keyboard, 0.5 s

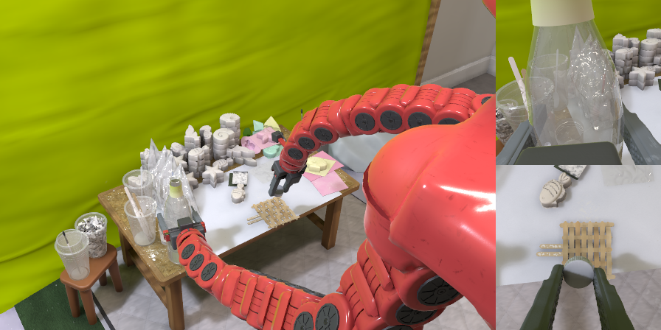R 109 972 1145, -16 93 32, 91 1 41, 33. L -166 968 1035, -34 25 91, 94 0 35, 72. Camera 1099, 1 61 79, 100 -2 0

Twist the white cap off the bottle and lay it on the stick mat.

R> d4 f70 w18 x3 L> w1 x10
